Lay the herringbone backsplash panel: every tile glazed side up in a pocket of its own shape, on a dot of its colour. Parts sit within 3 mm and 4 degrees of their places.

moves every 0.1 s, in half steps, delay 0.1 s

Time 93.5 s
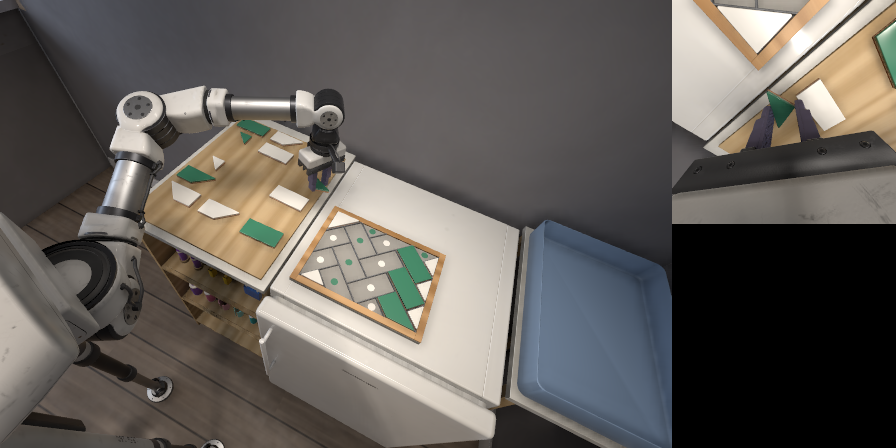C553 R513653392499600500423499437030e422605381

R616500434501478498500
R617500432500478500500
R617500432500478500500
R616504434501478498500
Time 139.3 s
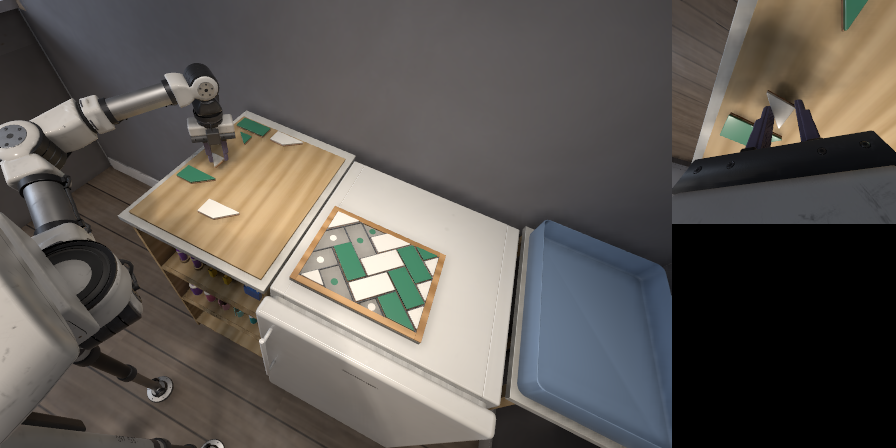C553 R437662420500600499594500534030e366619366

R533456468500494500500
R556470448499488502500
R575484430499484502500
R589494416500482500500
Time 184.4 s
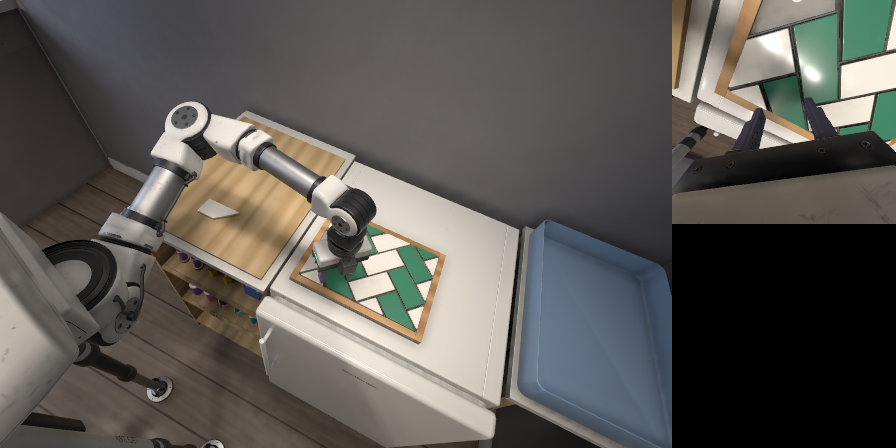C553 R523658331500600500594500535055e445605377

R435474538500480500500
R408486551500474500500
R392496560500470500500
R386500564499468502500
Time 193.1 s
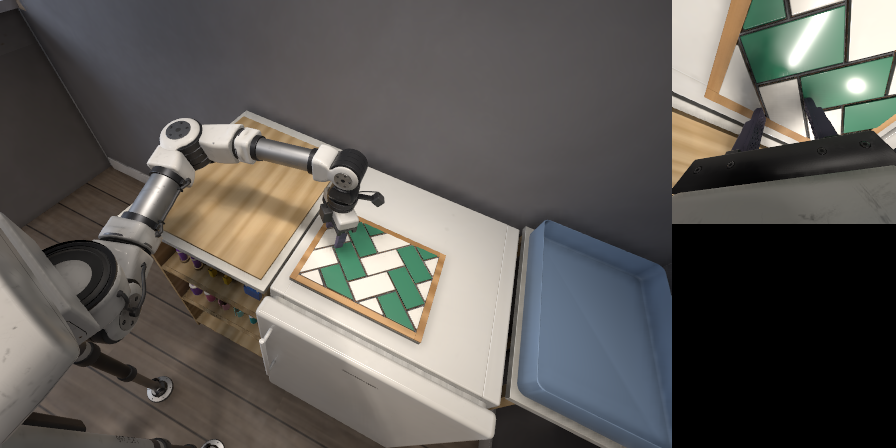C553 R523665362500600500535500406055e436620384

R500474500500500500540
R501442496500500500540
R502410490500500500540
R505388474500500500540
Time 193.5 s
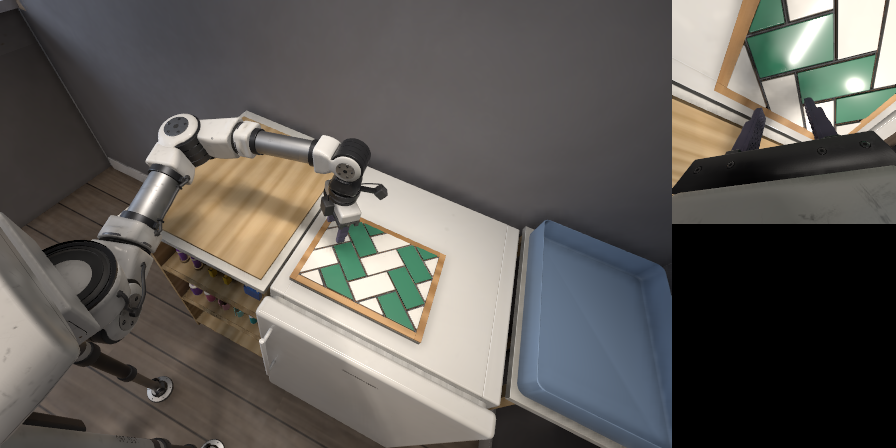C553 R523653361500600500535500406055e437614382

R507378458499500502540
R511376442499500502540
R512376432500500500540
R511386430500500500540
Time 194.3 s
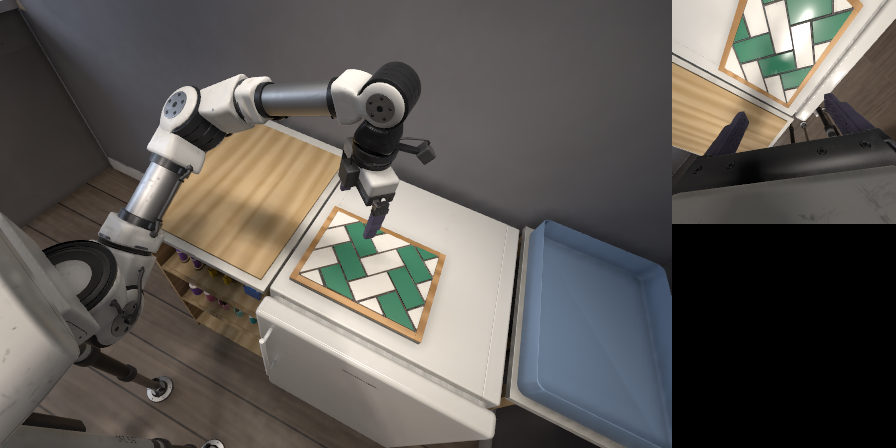C553 R527609338500600500535500406110e451591368

R502484488
hold
hold
hold
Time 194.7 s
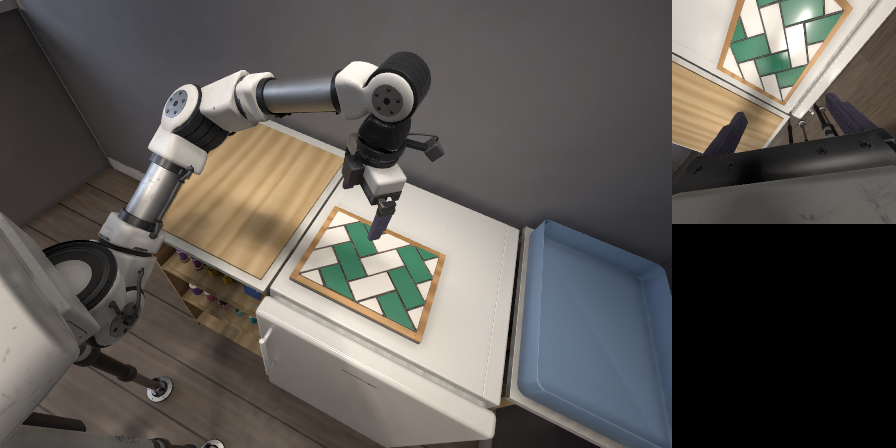C553 R527605335500600499535500406110e453589365

hold
hold
hold
hold
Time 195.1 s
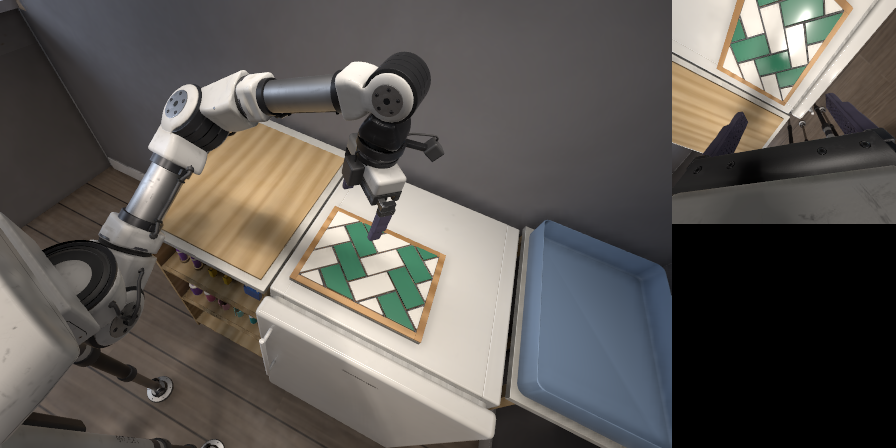C553 R527605335500600499535499406110e453589365

hold
hold
hold
hold
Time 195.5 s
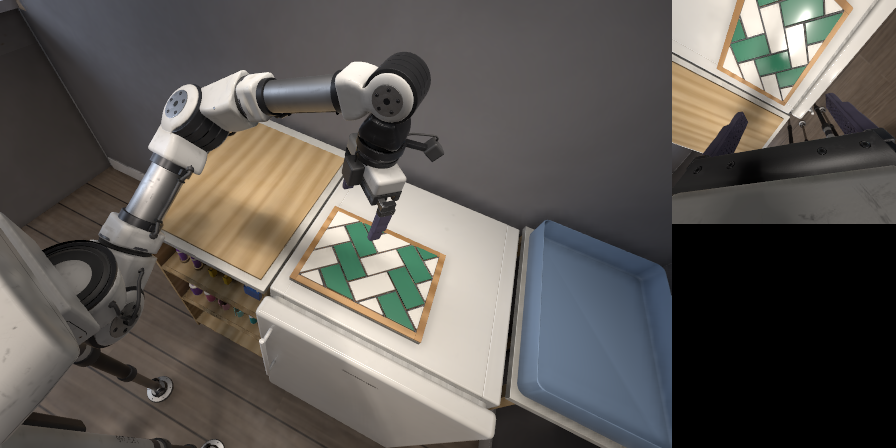C553 R527605335500600499535499406110e453589365

done
